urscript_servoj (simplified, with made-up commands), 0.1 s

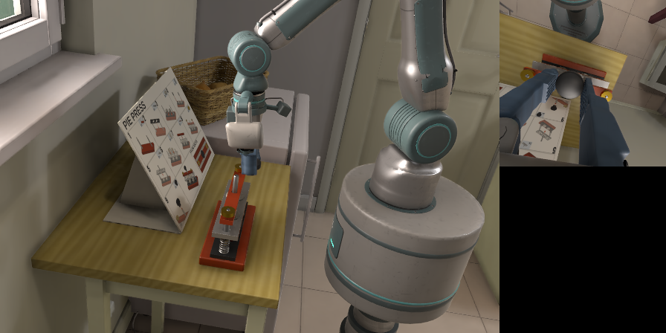R joints -20 12 122 3 52 18, 398 145 207, -12 0 -99, 0 100 0, 41. Torso joints 170. Base. Camera 348 1070 710, 5 -88 -47, -99 -11 11
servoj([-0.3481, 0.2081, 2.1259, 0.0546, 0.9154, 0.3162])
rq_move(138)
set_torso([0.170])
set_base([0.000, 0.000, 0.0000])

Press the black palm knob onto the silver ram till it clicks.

servoj([-0.3272, 0.2410, 2.0529, 0.0486, 0.9577, 0.2920])
rq_move(168)
